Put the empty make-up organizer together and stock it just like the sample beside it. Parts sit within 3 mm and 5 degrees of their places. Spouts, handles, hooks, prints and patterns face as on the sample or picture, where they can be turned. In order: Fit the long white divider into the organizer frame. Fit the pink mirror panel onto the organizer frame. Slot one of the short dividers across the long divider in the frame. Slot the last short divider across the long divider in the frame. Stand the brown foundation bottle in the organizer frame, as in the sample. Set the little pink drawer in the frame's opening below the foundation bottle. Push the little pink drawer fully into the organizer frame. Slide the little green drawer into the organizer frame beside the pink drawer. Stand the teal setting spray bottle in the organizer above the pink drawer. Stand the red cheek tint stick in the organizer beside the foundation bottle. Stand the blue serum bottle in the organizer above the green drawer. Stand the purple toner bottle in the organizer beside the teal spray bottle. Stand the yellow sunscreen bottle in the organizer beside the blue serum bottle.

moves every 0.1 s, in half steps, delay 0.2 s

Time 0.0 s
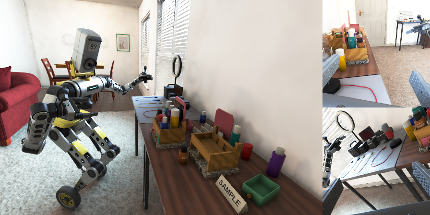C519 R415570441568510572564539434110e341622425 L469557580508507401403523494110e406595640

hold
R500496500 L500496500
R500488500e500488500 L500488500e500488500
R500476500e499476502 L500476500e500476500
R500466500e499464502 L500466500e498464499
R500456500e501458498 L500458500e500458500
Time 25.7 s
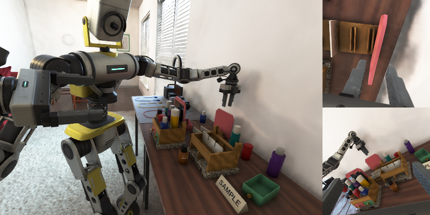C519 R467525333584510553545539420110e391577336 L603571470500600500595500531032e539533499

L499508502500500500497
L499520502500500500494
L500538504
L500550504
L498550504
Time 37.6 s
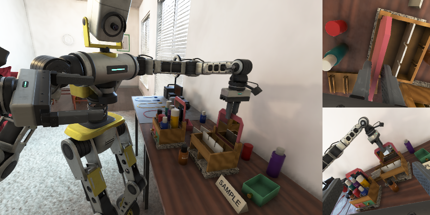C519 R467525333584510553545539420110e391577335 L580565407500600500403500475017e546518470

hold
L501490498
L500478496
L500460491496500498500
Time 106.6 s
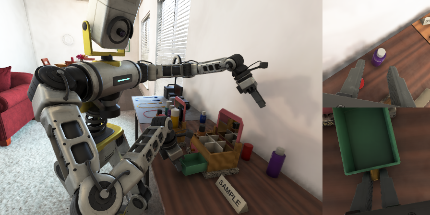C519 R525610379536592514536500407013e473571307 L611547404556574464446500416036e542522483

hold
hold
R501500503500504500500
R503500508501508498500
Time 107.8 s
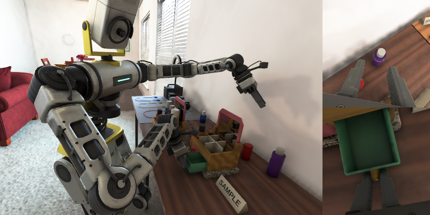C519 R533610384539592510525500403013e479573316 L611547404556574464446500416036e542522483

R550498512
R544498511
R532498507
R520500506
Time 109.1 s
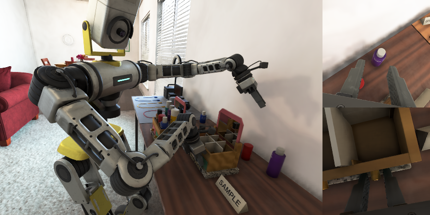C519 R549610389539592510525500403023e487569324 L611547404556574464446500416036e542522483

hold
R488494496 L495508511500502500500
R478484491 L488518523501506503503
R473466477501500498500 L479532545503512504500
R478448460502500496500 L472546564504516505508
R499436441502500492500 L466556579504518505500
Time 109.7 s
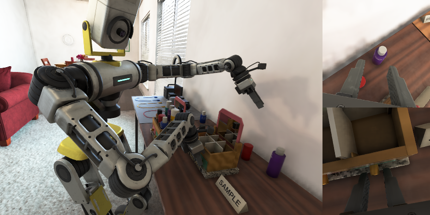C519 R547609388539592510525500403023e486569323 L610548405556575464445500416036e540523486

R522428430502500487500 L462562584504520506507
R536426426503498486500 L461564586505522507500
R541426424503498486500 L462562584505522507500
R544428423505500485500 L464558580504520505500
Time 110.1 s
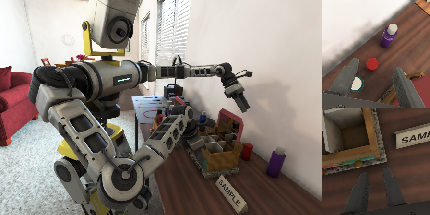C519 R546596376544589512525500403023e483565312 L603560422548578459434500425054e531527500

R543428425505500485500 L467552573504518505500
R543428425504500484500 L475538553504514505500
R543428425504500484500 L485524533504508502500
R541434429503500486500 L495512515502504501500
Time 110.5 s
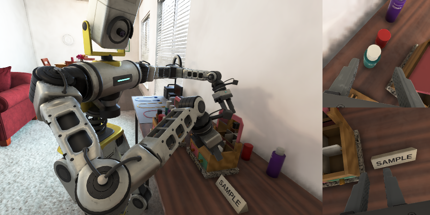C519 R555580360554583515526501404023e479558302 L595572439538581455424500435054e519529511

R536440438503498486500
R525456455503498490500
R515472471503500495500 L500500500
R506488488
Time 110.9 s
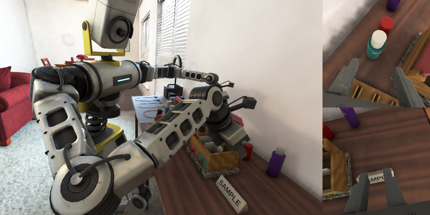C519 R563566346562576517527500404023e476552295 L593576443535582455421500438054e517529513

hold
hold
hold
hold
hold
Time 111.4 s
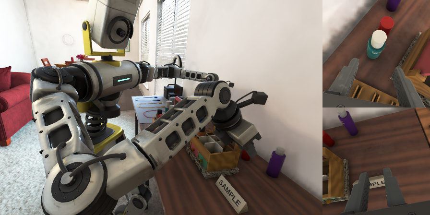C519 R565562342564574518527500404023e475550294 L593576443535582455421500438054e517529513

R499502502
hold
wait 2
L508506488
L520514474
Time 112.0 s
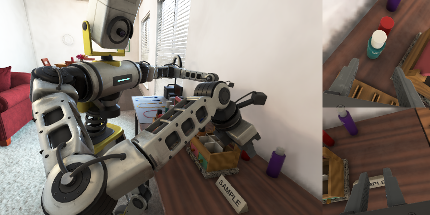C519 R565562342564575518527500404023e475550294 L593576443535582455421500438054e517529513

L535526457500502500500
L545534447e553512453
L542540449500502500500
L532538460
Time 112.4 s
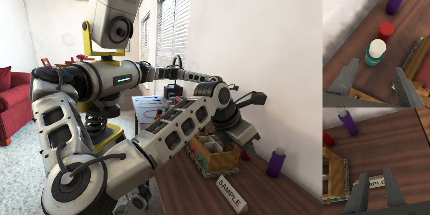C519 R565562342564575518527500404023e475550294 L598580437535582454421500439054e522530509

L520534474
L513528484
L506516492
hold
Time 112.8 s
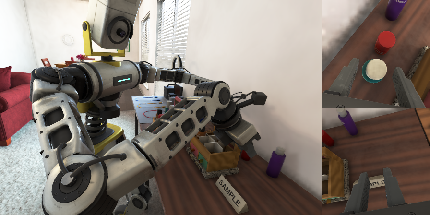C519 R565562342564575518527500404023e475550294 L604587429534582454420500440054e530533501

hold
L498500499500500500469
hold
L500500500
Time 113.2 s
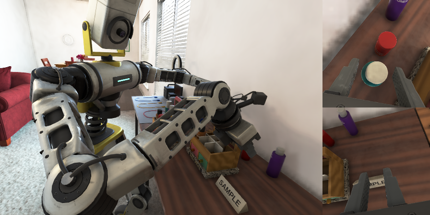C519 R565562342564575518527500404023e475550294 L605589428535582454420500440049e531534500

hold
hold
L500500500500500500493
L500500500500500500504
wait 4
L500488500
L500474500
L498446499500498500500
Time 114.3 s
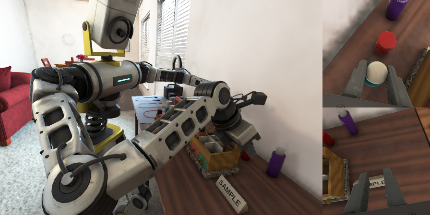C519 R565562342564575518527500404023e475550294 L605589428535582454420500440029e531534500

L495422497498494499500
L490404497498486499500
L486398497500480500500
L481396493500476500500
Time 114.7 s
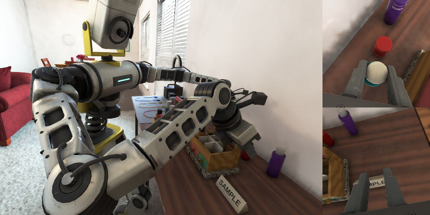C519 R565562342564575518527500404023e475550294 L604579428535582455422499438029e530531500

L477398493498476499500
L471400492499476497500e501468498
L467402490501474498500e503464495
L463402488500474500500e509466487
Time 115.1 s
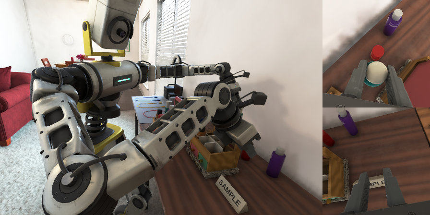C519 R565562342564575518527500404023e475550294 L601560427541582460431499428029e530525502

L460406486499476502500e512468481
L454408485498476499500e510462480
L448414483500476500500e512462477
L438422480500474500500e512458472
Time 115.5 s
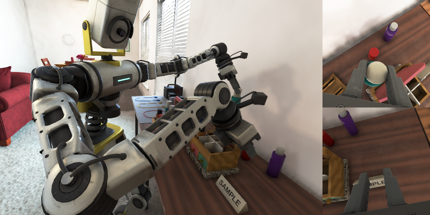C519 R565562342564575518527500404023e475550294 L593537425548582470448500415029e531518499

L431438476500474500500
L427484476500476500500
L432532479500476500500
L451574486500474500500
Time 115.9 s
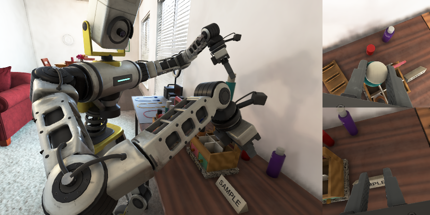C519 R565562342564575518527500404023e475550294 L580521421554582480465500406029e534509494

L472592493500474500500
L486594497499476502500
L493582501499480502500
L496558503500486500500
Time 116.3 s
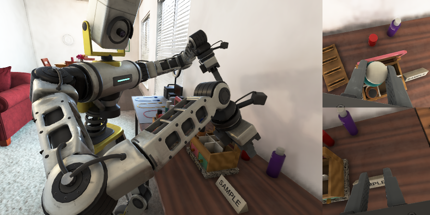C519 R565562342564575518527500404023e475550294 L569533418557581490483500402029e535511492

L497534501500490500500
L498516499e501498498
hold
hold
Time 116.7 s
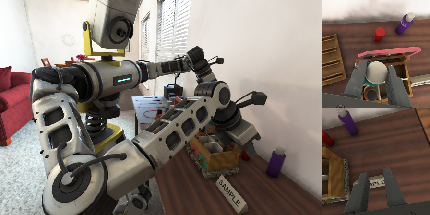C519 R565562342564575518527500404023e475550294 L568547418558582496494500400029e537516491

hold
L499508502
L499520502
L499540502
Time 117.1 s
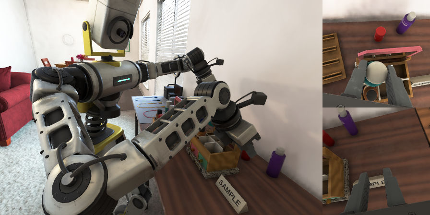C519 R565562342564575518527500404023e475550294 L568548418557582497495500400029e537515491

L502554501
L500564500
L498564499
L498554499
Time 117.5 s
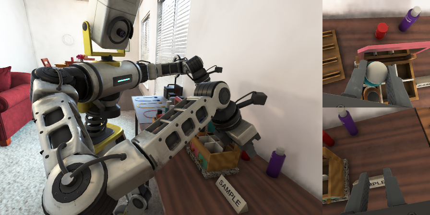C519 R565562342564575518527500404023e475550294 L568557418558582497495500400029e537519492

L499542502
L499528502
L498520499
hold
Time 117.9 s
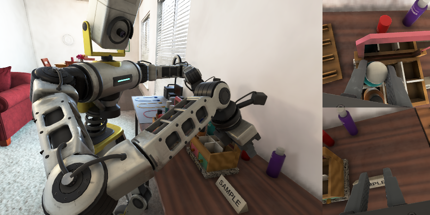C519 R565562342564575518527500404023e475550294 L568569418557582497495500400029e537524492

hold
hold
L500500500500500500511
hold
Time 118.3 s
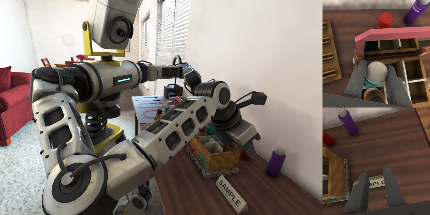C519 R565562342564575518527500404023e475550294 L568570418557582497495500400029e537525492

hold
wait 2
L497486501500500500503
L496470500
L497444501500502500500e497470501
